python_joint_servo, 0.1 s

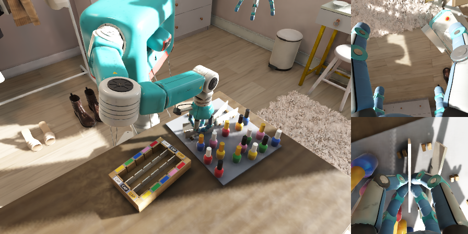R joints 74 74 -77 123 87 -77 -17, 386 -285 43, 0 0 -100, 13 99 0, 7, tips 0 -11 123, 11 0 123, 0 10 124, -10 0 123. L joints 114 57 -82 87 -63 98 -35, 476 194 302, 0 0 -100, 0 -100 0, 126, tips 0 73 123, 73 0 123, 0 -73 123, -73 0 123. Torso joints 375. Base. Camera 518 -907 692, -25 69 -68, 94 33 -1
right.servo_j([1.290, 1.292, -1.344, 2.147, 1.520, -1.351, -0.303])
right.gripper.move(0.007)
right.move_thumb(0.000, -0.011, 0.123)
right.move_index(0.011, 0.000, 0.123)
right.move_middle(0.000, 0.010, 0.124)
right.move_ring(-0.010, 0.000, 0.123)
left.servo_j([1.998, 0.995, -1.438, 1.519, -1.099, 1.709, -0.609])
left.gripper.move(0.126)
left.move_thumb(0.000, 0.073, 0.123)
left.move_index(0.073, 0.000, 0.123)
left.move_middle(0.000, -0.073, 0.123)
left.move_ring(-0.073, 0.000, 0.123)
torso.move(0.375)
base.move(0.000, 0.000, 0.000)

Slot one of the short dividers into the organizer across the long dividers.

right.gripper.move(0.000)
right.move_thumb(0.000, -0.009, 0.123)
right.move_index(0.008, 0.000, 0.123)
right.move_middle(0.000, 0.007, 0.124)
right.move_ring(-0.007, 0.000, 0.123)
